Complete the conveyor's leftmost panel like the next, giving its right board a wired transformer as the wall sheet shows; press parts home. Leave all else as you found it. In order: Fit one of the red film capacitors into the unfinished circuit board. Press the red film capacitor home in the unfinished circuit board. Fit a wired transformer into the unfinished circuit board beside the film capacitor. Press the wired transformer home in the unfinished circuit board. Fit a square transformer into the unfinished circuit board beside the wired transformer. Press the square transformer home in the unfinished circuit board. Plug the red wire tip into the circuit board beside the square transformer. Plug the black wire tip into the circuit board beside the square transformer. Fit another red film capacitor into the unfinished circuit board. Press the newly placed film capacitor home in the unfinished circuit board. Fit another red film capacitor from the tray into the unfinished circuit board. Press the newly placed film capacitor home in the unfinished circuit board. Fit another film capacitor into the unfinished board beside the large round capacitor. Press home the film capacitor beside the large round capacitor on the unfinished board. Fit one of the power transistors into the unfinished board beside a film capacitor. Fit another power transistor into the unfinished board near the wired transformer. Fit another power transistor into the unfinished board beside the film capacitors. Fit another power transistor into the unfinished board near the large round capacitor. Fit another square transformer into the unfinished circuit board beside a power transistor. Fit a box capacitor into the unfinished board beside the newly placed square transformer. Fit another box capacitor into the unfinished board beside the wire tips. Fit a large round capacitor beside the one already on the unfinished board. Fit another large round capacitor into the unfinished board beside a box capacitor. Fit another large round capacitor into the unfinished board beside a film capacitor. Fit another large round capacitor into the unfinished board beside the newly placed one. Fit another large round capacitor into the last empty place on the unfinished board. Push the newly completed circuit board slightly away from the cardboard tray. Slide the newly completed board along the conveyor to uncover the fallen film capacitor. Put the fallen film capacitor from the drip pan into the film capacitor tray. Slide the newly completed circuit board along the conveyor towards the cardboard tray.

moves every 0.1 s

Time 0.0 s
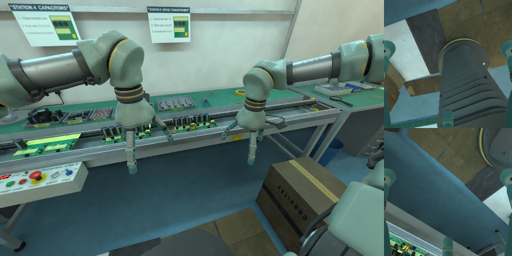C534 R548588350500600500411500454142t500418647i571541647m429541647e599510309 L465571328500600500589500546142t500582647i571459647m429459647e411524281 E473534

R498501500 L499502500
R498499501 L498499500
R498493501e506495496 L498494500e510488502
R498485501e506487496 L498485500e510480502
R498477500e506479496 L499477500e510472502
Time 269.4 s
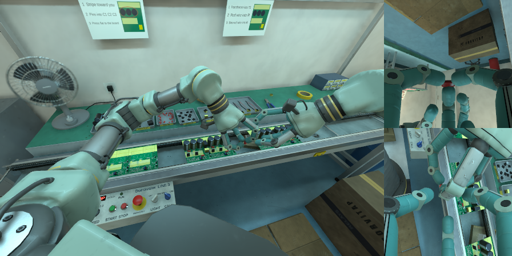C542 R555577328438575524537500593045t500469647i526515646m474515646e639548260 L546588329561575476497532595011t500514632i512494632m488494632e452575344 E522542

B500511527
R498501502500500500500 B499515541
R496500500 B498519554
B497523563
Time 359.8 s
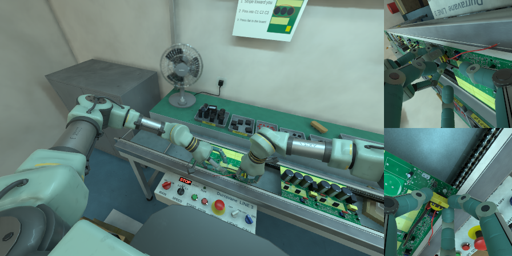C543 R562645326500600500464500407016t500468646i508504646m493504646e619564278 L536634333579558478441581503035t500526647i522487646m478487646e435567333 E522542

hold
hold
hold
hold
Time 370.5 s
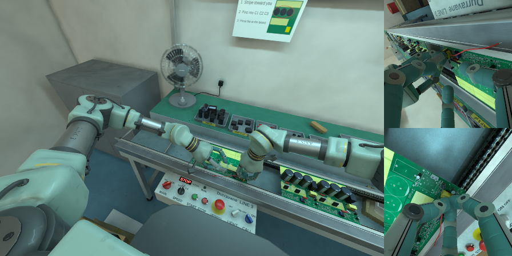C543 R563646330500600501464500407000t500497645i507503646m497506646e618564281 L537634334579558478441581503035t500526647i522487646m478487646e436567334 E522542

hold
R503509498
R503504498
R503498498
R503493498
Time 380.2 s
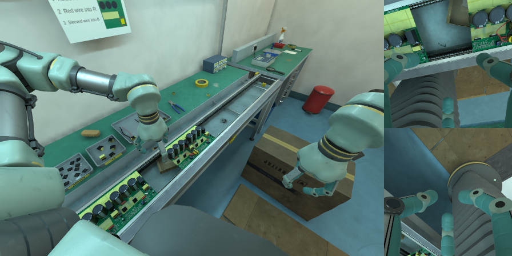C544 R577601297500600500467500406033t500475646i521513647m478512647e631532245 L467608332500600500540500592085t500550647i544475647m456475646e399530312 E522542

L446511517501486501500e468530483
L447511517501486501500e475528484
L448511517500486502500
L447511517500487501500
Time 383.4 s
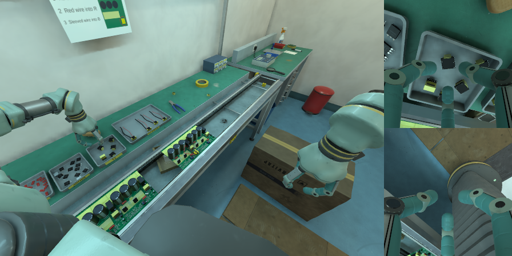C544 R577601297500600500467500406033t500475646i521513647m478512647e632532244 L382635365500600500485500599035t500525647i522487647m477487646e375555290 E522542

hold
Lm500500501
Lt500501500
hold
L501497493
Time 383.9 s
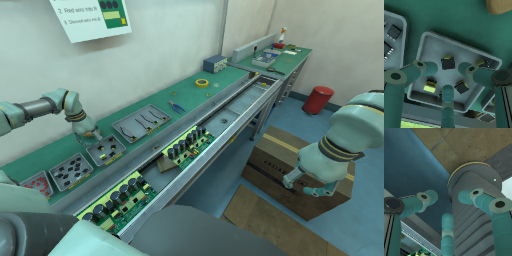C544 R577601297500600500467500406033t500475646i521513647m478512647e632532244 L382635365500600500485500599033t500525647i522488647m479488647e375555290 E522542

L500497493
L500497493
R500501497
hold
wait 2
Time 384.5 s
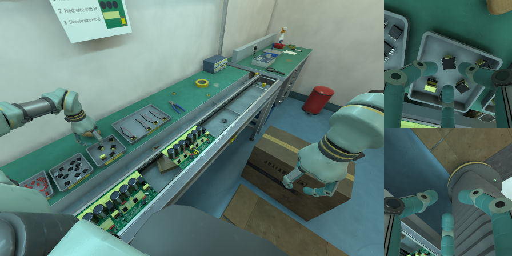C544 R577601296500600500467500406033t500475646i521513647m478512647e632532244 L381635365500600500485500599033t500525647i522488647m479488647e375555290 E522542

L502510494499501500500
L502520495
L502524495
L501518495
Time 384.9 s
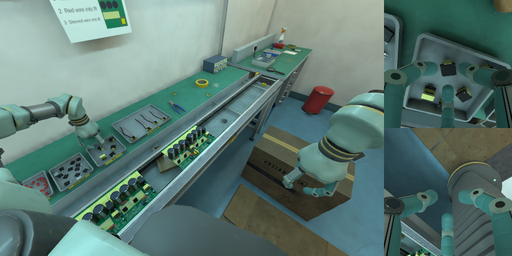C544 R577601296500600500467500406033t500475646i521513647m478512647e632532244 L382642365500600500486501599033t500525647i522488647m479488647e376556292 E522542

L501513494
L500510494
L501507494
L502505494
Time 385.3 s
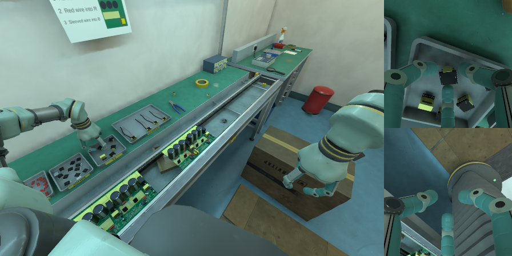C544 R577601296500600500467500406033t500475646i521513647m478512647e632532244 L382646365500600500485500599033t500525647i522488647m479488647e377557293 E522542

L502502494
hold
hold
Lt500496500i496502500m504502500
Lt500495500i495503500m504503500
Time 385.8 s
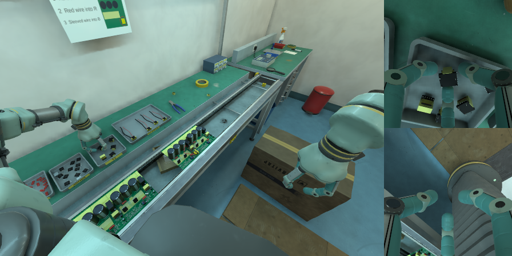C544 R577601296500600500467500406033t500475646i521513647m478512647e632532244 L382647365500600500485500599032t500524647i521488647m479488647e378557294 E522542

Lt500495500m505503500
Lt500495500i495503500m505503500
Lt500498499i497501499m503501499
Lt500495497i493504496m507504496
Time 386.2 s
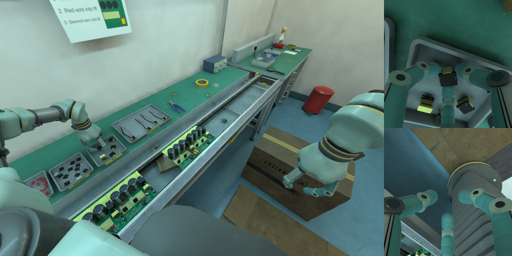C544 R577601296500600500467500406033t500475646i521513647m478512647e632532244 L382647365500600500485500599025t500520647i518490648m482490648e378557294 E522542

Lt500493496i489506494m511506494
Lt500492496i488507494
Lt500494498
Li491505496
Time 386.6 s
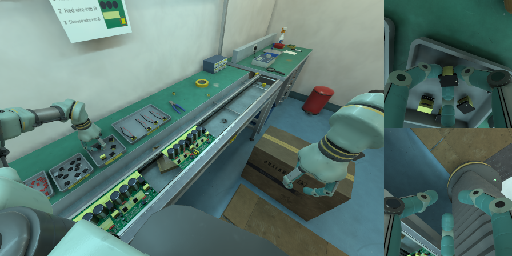C544 R577601296500600500467500406033t500475646i521513647m478512647e632532244 L382647365500600500485500599019t500518645i515491646m485492645e378557294 E522542

hold
hold
R500499500502503505500 L502495494t500497499i495503498m505502498
R499497503504506509500 L502490494m504502498
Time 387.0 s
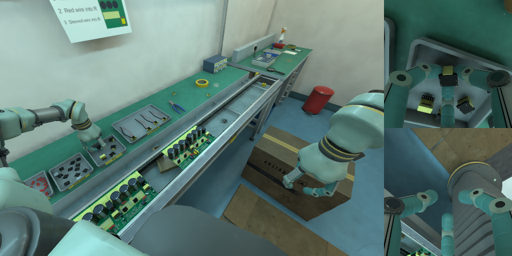C544 R577601297499600501467500406033t500475646i521513647m478512647e632533244 L382647365500600500485500599019t500518646i515491646m486491645e378557294 E522542

R499496505505508513500 L502482494
R498496505504508514500 L503476493t500496498i495504497
R498496505504508514500 L504473493
R498496506504509514500 L506472493
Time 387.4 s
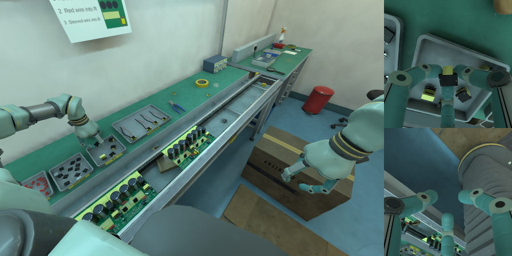C544 R576599300482598507457499410033t500475646i521513647m478512647e636538238 L382640365500600500485500599019t500518646i515491646m486491645e376556291 E522542

R498496506503509514500 L518470491
R498497506503508514500 L532468488
R498496506503508514500 L545468486499501499500m503503498
R498496505503508514500 L551470485498502498500
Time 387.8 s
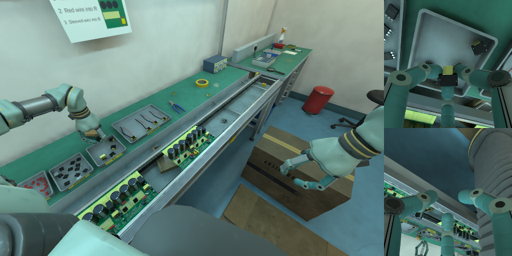C544 R575597302468594513449495414033t500475646i521513647m478512647e639544233 L389630364500600500485500599019t500518646i515491646m486491645e374554288 E522542

R498496505502508515500 L553475484496505492500
R498497506502507515500 L555480485494507487500
R498497506501507515500 L555483485493509483500
R497497506501507515500 L556484486493509482500t500495498i495505497m504504498
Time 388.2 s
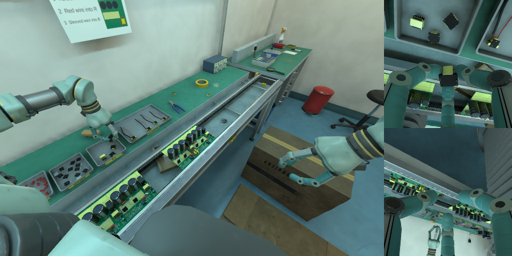C544 R573595306451585519442485420033t500475646i521513647m478512647e641550229 L412621359513599494494506600019t500518646i515491646m485491645e375552291 E522542

R497496506501507515500 L556484486494509481500t500494498i493506497m506505498
R498496506501507515500 L556484486495509481500t500493497i492506496m507505497
R498497505500506515500 L556484486496509481500
R498497505500506515500 L556484486496509480500e527496534
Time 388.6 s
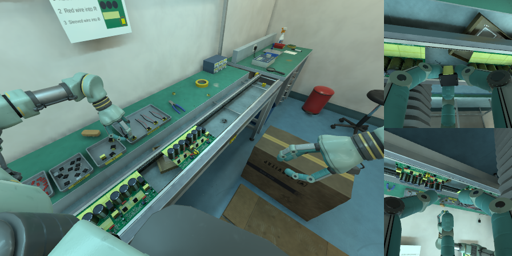C544 R572593309438574525439474425033t500475646i521513647m478512647e642556225 L433615355535592486508512599018t500518646i515492646m486492646e378552294 E522542

R497497505500506515500 L556485486497509480500i493506496e527495533
R498497506500506516500 L556485486497508480500
R498497506499505516500 L556485486498507481500
R498497506499505516500 L556485486498507480500
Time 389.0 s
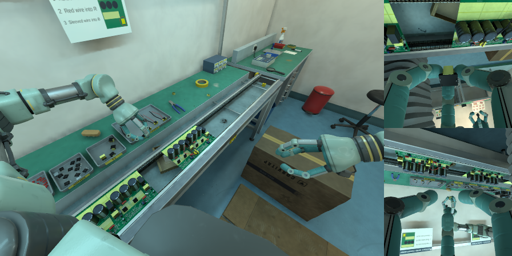C544 R570591312428563529440463429033t500475646i521513647m478512647e642561223 L452609351553582479520512597018t500518646i515492646m486492645e381551299 E522542

R497497506499505516500 L556485486498507480500
R497497506499505516500 L556486486499507480500
R497497505499504516500 L557486486499506480500
R497497505499503516500 L557486486500506480500
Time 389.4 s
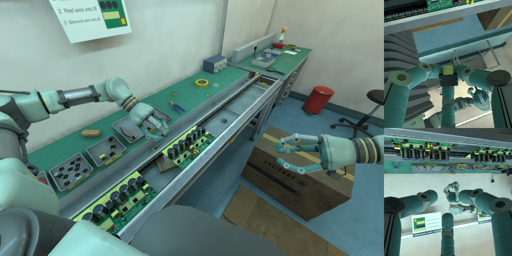C544 R569589315417546533445448434033t500475646i521513647m478512647e642567223 L476603346571564471533506594018t500518646i515492646m486492645e386553305 E522542

R498497506498503516500 L557486486500505479500
R498497506498503516500 L557486486501505479500e537515532
R497497506498503516500e488520528 L557486486501504479500
R497497505498503516500 L557486486501503480500
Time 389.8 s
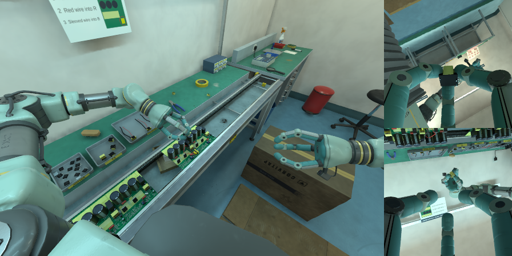C544 R567587318411530535455436438033t500475646i521513647m478512647e640574223 L498596342584543466540496592018t500518646i515492646m486492645e394557312 E522542

R497496506498502516500 L557485485501503479500
R497497506498502517500 L557487485501502479500
R496498506498501517500 L558487486502502479500i493507496m505505497
R495498506498501516500 L558487486502501480500
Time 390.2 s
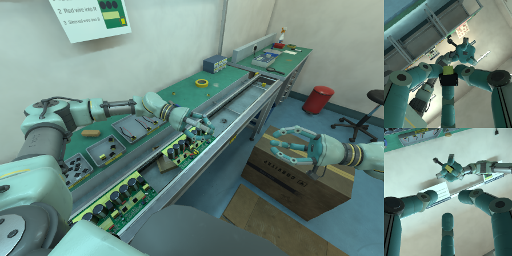C544 R566585321408512536468426441033t500475646i521513647m478512647e638581225 L519591338591520463540484590018t500518646i515492646m486492645e404566319 E522542

R489498507498501512500 L558488484502501482500
R483499507499500508500 L557490482501500485500
R481499506 L548494482500500491500
R484500504 L536498485
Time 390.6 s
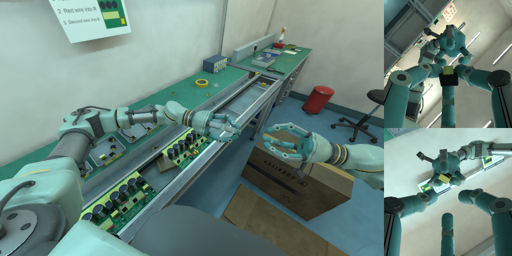C544 R560584325407501536477421443033t500475646i521513647m478512647e635586229 L539586333593502462537475589018t500518646i515492646m486492645e418577324 E522542

R491500502 L520500490
hold
R500501498 L502501496
hold
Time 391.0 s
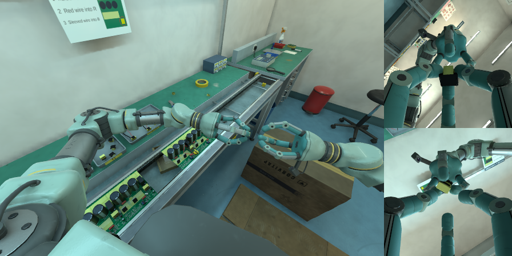C544 R558584326407501536477421443033t500475646i521513647m478512647e634587231 L544586331593501462537475590018t500518646i515492646m486492645e422578325 E522542

L501501497
hold
L501500497501500500500
R500501497
R499501496
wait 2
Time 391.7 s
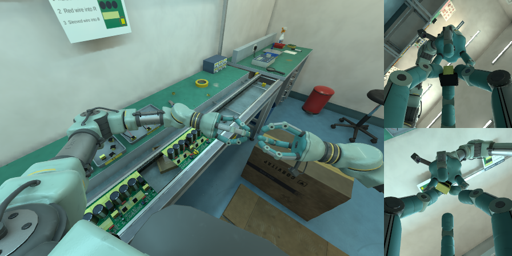C544 R557584325407501536477422443033t500475646i521513647m478512647e634587230 L544586331593501462537474589018t500518646i515492646m486492645e422578325 E522542

L502501497
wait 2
B499500503
Lt500492497m504505498 B494499511
B488498523
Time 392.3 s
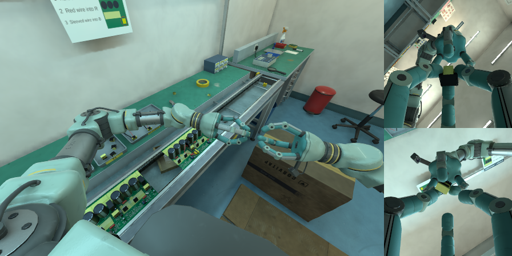C544 R557585325407501536477421443033t500475646i521513647m478512647e634587230 L544586331593501462537474589018t500518646i515492646m486492645e421578324 E522542

B482497536
B476496548
B471494558
B467492566
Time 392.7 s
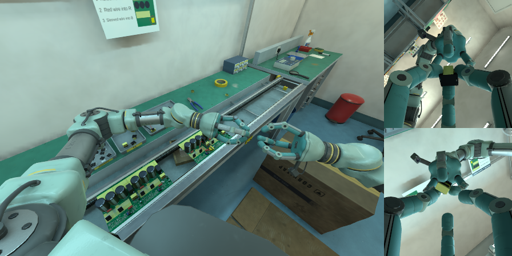C543 R557584326407501536477422442033t500475646i521513647m478512647e634587232 L544586332593502462537474589018t500518646i515492646m485493646e422578327 E522542

B464490572
L501503503 B461489576
B456487581
L513508511 B453485583
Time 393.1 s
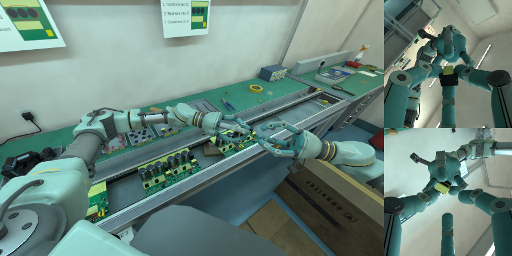C542 R563583333407502536476423441033t500475646i521513647m478512647e642589245 L550585339592500462537473589018t500518646i515492646m485493646e437580337 E522542

L518509511499499502500 B455486579
L517505507 B463490571
B469492565
B475495559
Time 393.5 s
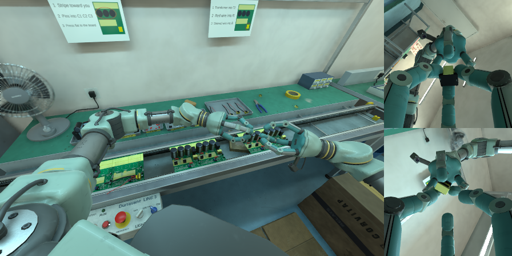C541 R565585337407500536477422442033t500475646i521513647m478512647e637590249 L552587342593502462537473589018t500518646i515492646m485493646e437581341 E522542

B480498549
B485499538
R504502501 B490499525
R507503501 B495499513
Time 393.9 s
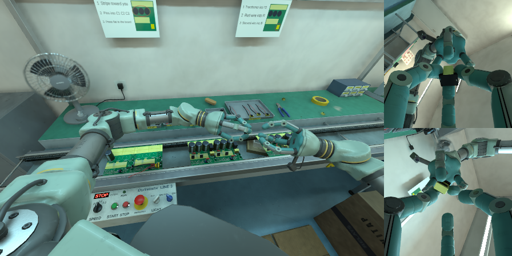C542 R565585336407501536476422442033t500475646i521513647m478512647e640590248 L551587342593501463536474589018t500518646i515492646m485493646e438581339 E522542

B499502508
B500507516
B499514530
B498520545
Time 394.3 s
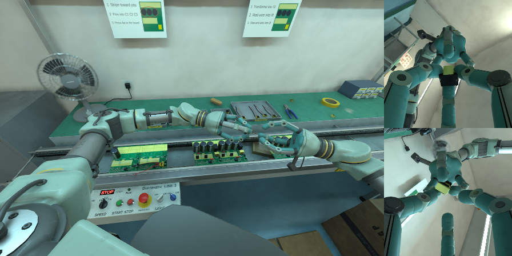C542 R563586336407500537477421443033t500475646i521513647m478512647e635590248 L550588342593502463536474589018t500518646i515492646m485493646e433581338 E522542

B498526558
B497530567
B497533572
B497533574
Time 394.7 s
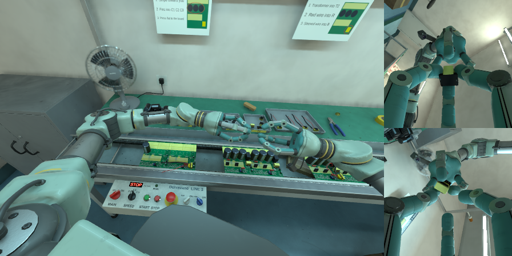C543 R564585332407503536476421443033t500475646i521513647m478512647e643588239 L551588339593500463536475590018t500518646i515492646m485493646e439579331 E522542

Lt500492496i494508496m504504497 B497532574
B496530569
B497527562
B497523552
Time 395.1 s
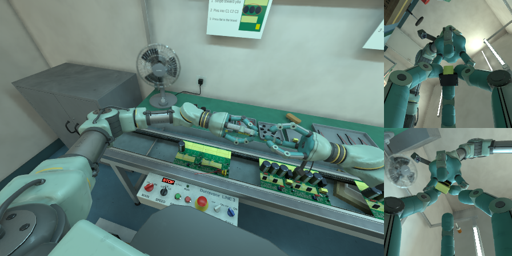C543 R568584329407501537476422442033t500475646i521513647m478512647e643588236 L554585335593502463537473589018t500518645i516493646m486493645e440578333 E522542

R499504505499500500500 B499518540
B500511525
hold
hold
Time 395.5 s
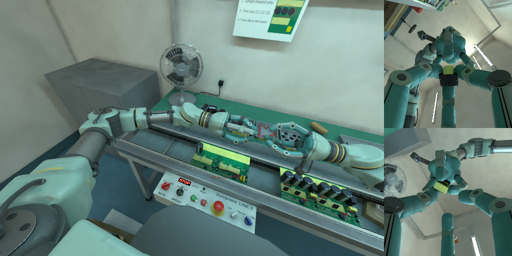C543 R568584329407502537476421443033t500475646i521513647m478512647e645588234 L555586335593501463536474590018t500518645i516493646m486493645e442578331 E522542

hold
hold
hold
hold
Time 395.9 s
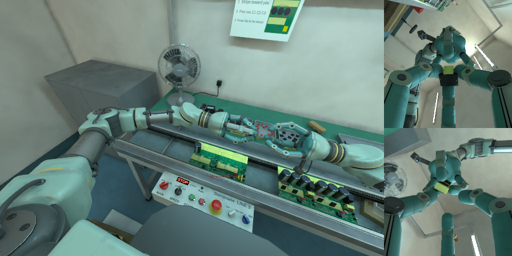C543 R567584330407501537476421443033t500475646i521513647m478512647e643588236 L554586336593502463536474589018t500518645i516493646m486493645e439578332 E522542

hold
hold
hold
Li493507496m503503499
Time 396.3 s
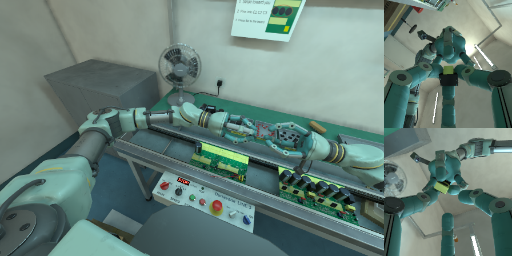C543 R567584330407501537476422443033t500475646i521513647m478512647e643588236 L554586336593501463536474589018t500518645i516493646m486493645e440578332 E522542

hold
R501500499 L500499498
R498502502503497502500
R492506507506493506500
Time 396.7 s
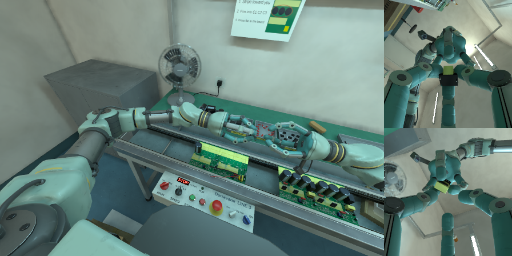C543 R567584330407500536477422442033t500475646i521513647m478512647e643588236 L554586336593501463536474589018t500518645i515492646m485492646e440578332 E522542

R487511512507491508500
R485510513507491508500
R486507511505494505500
R487504506
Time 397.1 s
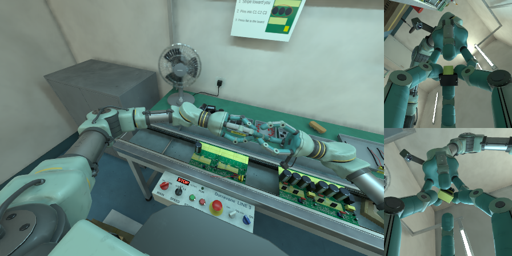C543 R561586334404489526491426434033t500475646i521513647m478512647e636595246 L554586336593501463536474589018t500518645i515492646m485492646e440578332 E522542

R490501503
R493501501
R496501501
hold
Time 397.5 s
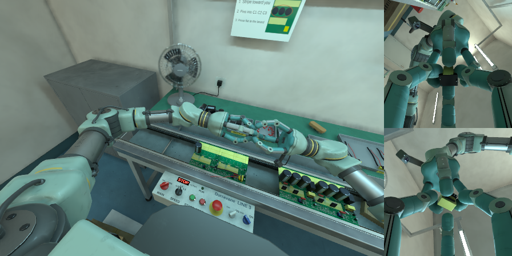C543 R558586335404488525491426433033t500475646i521513647m478512647e634596248 L554586336593501463536474589018t500518645i515492646m485492646e440578332 E522542

hold
Ri499499500m501500500
Rt500505500i495497500m505498500
hold
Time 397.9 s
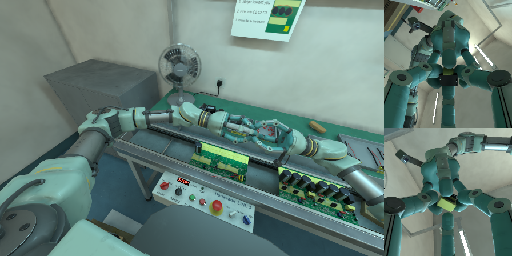C543 R557586335404489525491426433029t500477647i519511647m480511647e634596248 L554586336593501463536474589018t500518645i515492646m485492646e440578332 E522542

Rt500505500i495497500m505498500
Rt500499500i495497500m505497500
Rt500499500i499499500m504497500
Rm505497500
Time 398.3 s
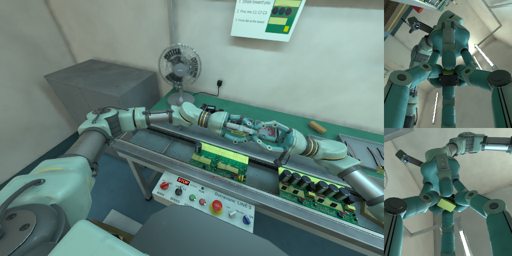C543 R558586335404489525491426433023t500478647i517510648m485508647e634596248 L554586336593501463536474589018t500518645i515492646m485492646e440578332 E522542

Rt500501500i498498499m501499500
Rt500505498i492496497m505497497
Rt500509496i488493494m509495494
Rt500510496i486492493m512493493
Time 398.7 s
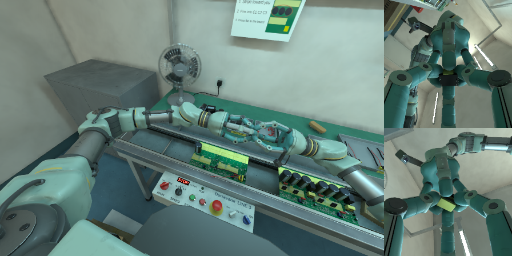C543 R557586335404489525491426433020t500479646i516509647m486507646e634596248 L554586336593501463536474589018t500518645i515492646m485493646e440578332 E522542

hold
Rm511494494
hold
Rm511495494
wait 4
R502503500
hold
hold
R502503500i486493493m511495495
hold
hold
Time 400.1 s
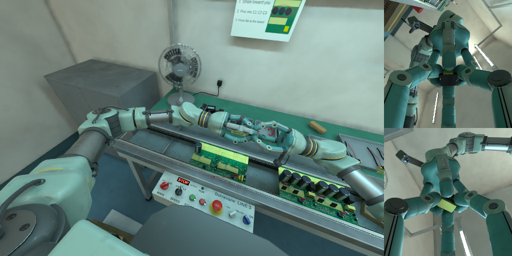C543 R557586335404489525491426433019t500481646i515509647m486508646e634596248 L554586336593501463536474589018t500518645i515492646m485493646e440578332 E522542

Rt500506498i489494495m509496496
Rt500502500i497498499m503499499
Rt500499500i501500500m499500500
Rt500497500i502501500m498501500
Rt500496499i503501499m497501499
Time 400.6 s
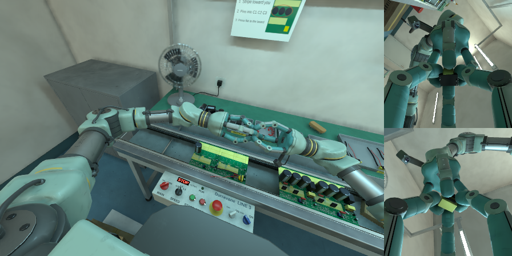C543 R558586335404489525491426433024t500479646i517510648m485509647e634596248 L554586336593501463536474589018t500518645i515492646m485493646e440578332 E522542

hold
Rt500500499m498501500 L502501498
Rt500501500i502501500m497502500
Rt500501501
R501501499501498502500t500500501m497502500
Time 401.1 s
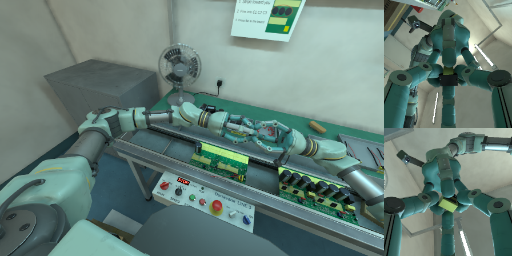C543 R558586335404489525491426433028t500477646i520511647m482510646e634596248 L554586335593501463536474589018t500518645i515492646m485493646e440578332 E522542

R500500500502498503500t500503501i495497500m503498501
Rt500505500i495497500m503498501
Rt500505500m504498500
Rt500500499i499500500m505497500 Lt501493497i493508495m504503497
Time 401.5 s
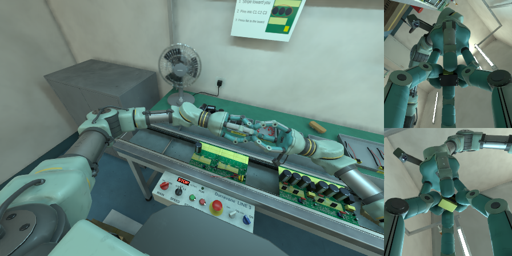C543 R557586335404486523494427432024t500480647i518510647m483509647e633597249 L554586336593501463536474589018t500518645i515492646m485493646e440578332 E522542

Ri500500499m505497500
Rt500500499m505498500
Rm505497499
Rt500503499i493496497m505498497
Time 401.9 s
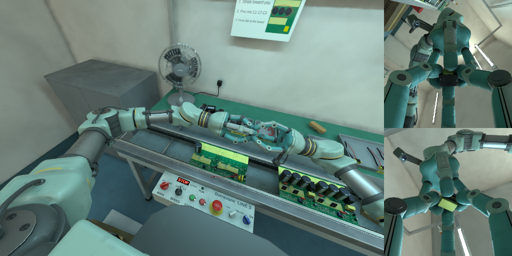C543 R557585336404486523494427432022t500479646i519510647m487507647e633597249 L554586335593501463536474589018t500518645i515493645m486493645e440578332 E522542

Rt500508497i487493494m510494494
Rt500513494i481490490m515492490
Rt500511495i484492492m513493492
Rt500508496i487493494m510495494
